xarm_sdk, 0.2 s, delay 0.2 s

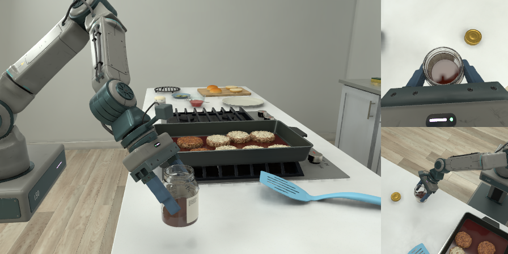R 545 -324 1021, 57 -34 -75, -50 -86 0, 72. Camera 511 -864 1323, 9 95 -29, 100 -9 0
arm.set_servo_cartesian([545.2, -324.5, 1020.5, 179.8, -41.5, -30.1])
arm.set_gripper_position(553)

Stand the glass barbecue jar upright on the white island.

arm.set_servo_cartesian([544.7, -328.5, 970.8, 179.3, -41.7, -34.5])
arm.set_gripper_position(476)
